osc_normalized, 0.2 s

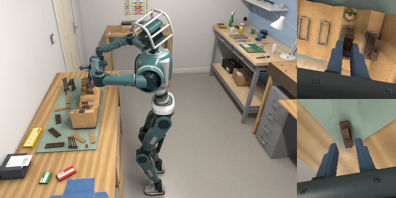R 515 -418 73, -1 0 -100, 96 -29 -1, 30. L 523 -44 153, 30 3 -95, 13 -99 1, 14. Base. Camera -8 1533 1047, 4 -84 -54, -100 -5 0

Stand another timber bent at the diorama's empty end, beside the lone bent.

[0.000, -0.001, -0.047, 0.000, 0.000, 0.000, 0.45, 0.012, 0.006, -0.020, 0.000, 0.000, 0.000, 0.83, 0.000, 0.000, 0.000]
